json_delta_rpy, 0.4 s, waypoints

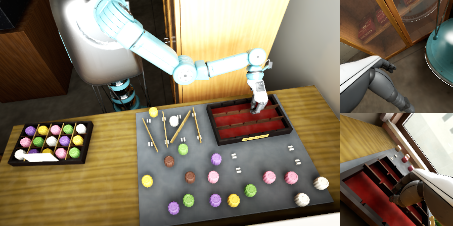R 483 -540 872, -10 -1 -99, -21 -98 4, 0, tips 15 40 124, 22 55 125, 4 55 125. L 41 350 505, -34 0 -94, -94 0 34, 96, tips 15 12 123, 21 -106 124, 4 -106 125. Base. Camera -28 -929 1642, 19 56 -81, 91 -40 -6

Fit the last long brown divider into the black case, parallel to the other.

{"right": {"position": {"x": -0.1, "y": 0.1, "z": -10.5}, "rotation": {"roll": -0.4, "pitch": -0.2, "yaw": 0.4}, "thumb": {"thumb_x": 0.9, "thumb_y": 6.7, "thumb_z": -1.9}, "index": {"index_x": -1.0, "index_y": -3.0, "index_z": -1.0}, "middle": {"middle_x": 0.0, "middle_y": -4.0, "middle_z": -2.0}}, "left": {"position": {"x": 0.1, "y": 0.1, "z": -0.2}, "rotation": {"roll": -0.1, "pitch": -0.3, "yaw": -0.2}}, "base": {"forward": -0.1, "left": 0.0, "turn_left": 0.0}}
